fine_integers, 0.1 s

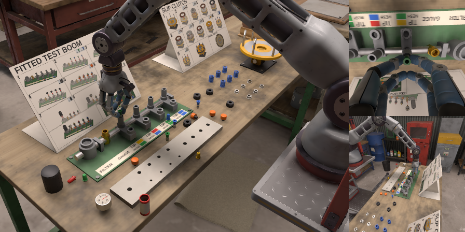R 869 136 900, -1 0 -100, 0 100 0, 6, tips 18 -10 146, 18 12 146, -18 6 144, -18 -6 144. Base. Camera 162 734 1576, 48 -63 -61, -78 -63 3
86889,13601,89955,-77,-31321,-23,563,1843,-1005,14598,1842,1158,14570,-1842,618,14383,-1842,-616,14383,0,0,0

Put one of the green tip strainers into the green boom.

86891,13603,89959,-78,-31322,-24,648,1843,-1094,14597,1842,1258,14570,-1842,718,14383,-1842,-717,14383,0,-6,0
